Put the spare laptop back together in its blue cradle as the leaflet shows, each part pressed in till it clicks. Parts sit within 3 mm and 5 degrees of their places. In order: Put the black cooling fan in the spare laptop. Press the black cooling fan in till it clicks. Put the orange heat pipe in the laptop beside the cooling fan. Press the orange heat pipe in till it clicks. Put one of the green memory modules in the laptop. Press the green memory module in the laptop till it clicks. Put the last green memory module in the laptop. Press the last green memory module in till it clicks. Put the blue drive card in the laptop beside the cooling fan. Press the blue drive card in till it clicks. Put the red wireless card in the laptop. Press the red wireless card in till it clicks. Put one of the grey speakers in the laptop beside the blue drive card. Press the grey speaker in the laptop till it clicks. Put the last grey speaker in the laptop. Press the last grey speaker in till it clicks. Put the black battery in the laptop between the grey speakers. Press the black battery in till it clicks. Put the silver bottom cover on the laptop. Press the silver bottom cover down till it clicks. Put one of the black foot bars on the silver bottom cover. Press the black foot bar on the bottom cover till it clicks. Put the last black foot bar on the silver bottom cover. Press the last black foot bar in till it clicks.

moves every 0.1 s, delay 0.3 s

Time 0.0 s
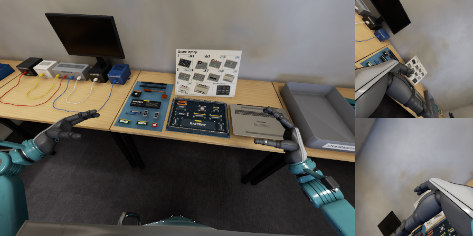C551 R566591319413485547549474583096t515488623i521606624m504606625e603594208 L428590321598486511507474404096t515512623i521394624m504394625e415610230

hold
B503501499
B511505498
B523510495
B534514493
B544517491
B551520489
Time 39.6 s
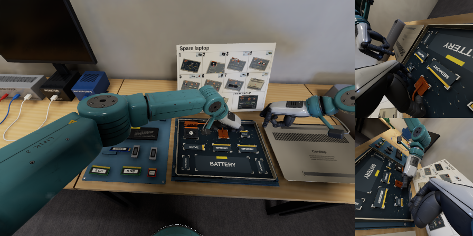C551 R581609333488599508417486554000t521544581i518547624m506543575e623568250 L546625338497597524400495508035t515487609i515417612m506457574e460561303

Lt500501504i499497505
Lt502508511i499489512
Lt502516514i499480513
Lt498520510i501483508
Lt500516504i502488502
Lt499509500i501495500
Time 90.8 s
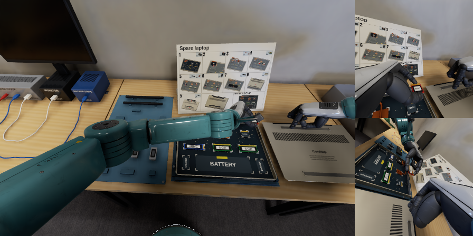C551 R605609331488599508417486554000t521544581i517547624m506543575e625564247 L568606336579562497494502400014t515474624i516435625m506454563e458576297

L500528500e505510491
L500527499
L500522500
L500515500
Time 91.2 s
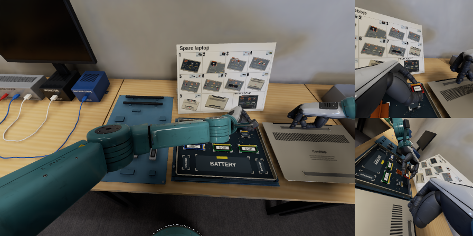C551 R605609331488599508417486554000t521544581i517547624m506543575e625564247 L568614336579562497494502400014t515474624i516435625m506454563e459578294

L500507500
hold
hold
L499504500498499500500
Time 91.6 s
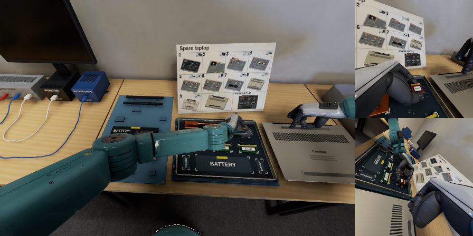C551 R605609331488599508417486554000t521544581i517547624m506543575e625564247 L568623336579562497494502400014t515474624i516435625m506454563e461582291

L499508500497498500500
L500509500497498500500
L500506500499499500500
L500504501
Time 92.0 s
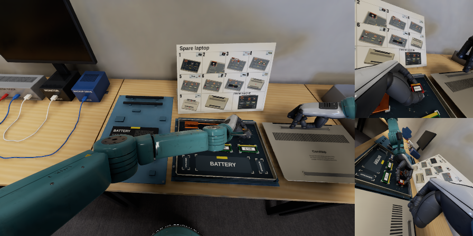C551 R605609331488599508417486554000t521544581i517547624m506543575e625564247 L568625336579562496495500400014t515474624i516435625m506454563e461583290

Lt502488497i501511497
L500501500t500496499i500504499
Lt500501500i500499500
Li500499500
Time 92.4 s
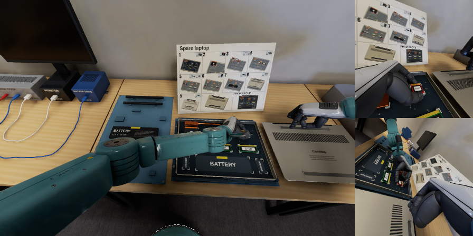C551 R605609331488599508417486554000t521544581i517547624m506543575e625564247 L568627336579561496496499400014t515474624i516435625m506454563e463584289

Lt500502500i501498500
Lt499502500i500498500
Lt499506500i500493500m500501502
Lt499506500m500501505
Lt499506500i499494500m500500506
Lt499505500i499496500m500500506
